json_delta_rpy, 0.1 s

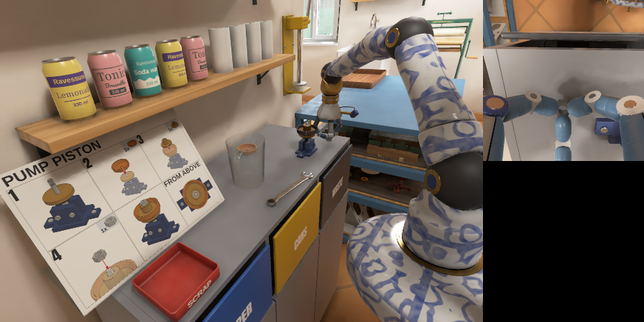R 488 -352 19, 0 -1 -100, 42 91 -1, 11, tips 0 -15 132, 12 7 132, -11 6 132. Base. Camera 62 588 485, 61 -64 -48, -75 -66 -8

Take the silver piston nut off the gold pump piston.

{"arm": {"position": {"x": 0.2, "y": 0.4, "z": -4.4}, "rotation": {"roll": 0.5, "pitch": -0.4, "yaw": -0.3}, "grip": 0.00, "thumb": {"thumb_x": 0.0, "thumb_y": -1.0, "thumb_z": 1.0}, "index": {"index_x": 1.0, "index_y": 0.0, "index_z": 1.0}, "middle": {"middle_x": -1.0, "middle_y": 0.0, "middle_z": 1.0}}}
